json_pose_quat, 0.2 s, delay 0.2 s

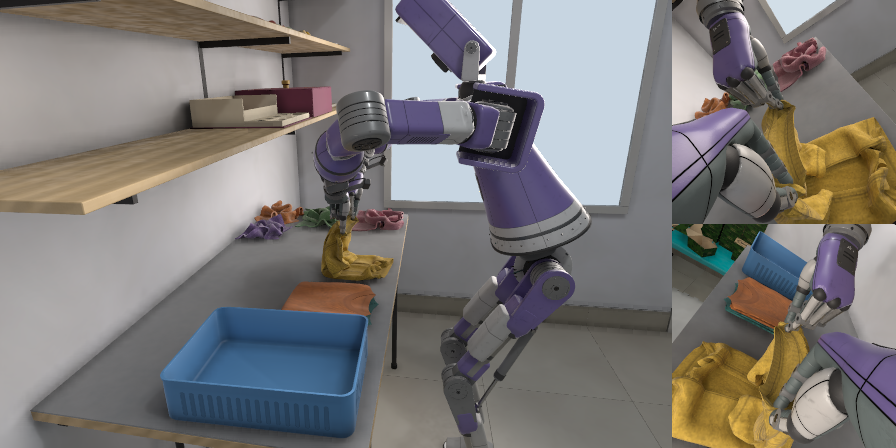R 415 -104 152, 0 0 -100, 27 96 0, 0, tips 16 41 123, 18 55 125, 7 45 63, -10 43 56. L 421 41 153, 1 -1 -100, -17 99 -1, 0, tips 15 -40 123, 16 -55 125, 7 -45 62, -10 -43 56. Base. Camera 191 1211 569, 20 -93 -32, -98 -20 -3
{"right": {"position": [0.415, -0.104, 0.152], "rotation": [0.002, 0.135, 0.991, 0.002], "gripper": 0.000, "thumb": [0.016, 0.041, 0.123], "index": [0.018, 0.055, 0.125], "middle": [0.007, 0.045, 0.063], "ring": [-0.010, 0.043, 0.056]}, "left": {"position": [0.421, 0.041, 0.153], "rotation": [0.002, -0.086, 0.996, -0.003], "gripper": 0.000, "thumb": [0.015, -0.040, 0.123], "index": [0.016, -0.055, 0.125], "middle": [0.007, -0.045, 0.062], "ring": [-0.010, -0.043, 0.056]}, "base": [0.000, 0.000, 0.000]}

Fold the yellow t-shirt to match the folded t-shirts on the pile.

{"right": {"position": [0.385, -0.105, 0.130], "rotation": [0.002, 0.136, 0.991, 0.001], "thumb": [0.017, 0.053, 0.118], "index": [0.019, 0.041, 0.119], "ring": [-0.010, 0.042, 0.057]}, "left": {"position": [0.391, 0.045, 0.131], "rotation": [0.002, -0.086, 0.996, -0.002], "thumb": [0.017, -0.053, 0.118], "index": [0.019, -0.042, 0.119], "middle": [0.007, -0.045, 0.063], "ring": [-0.010, -0.042, 0.056]}}
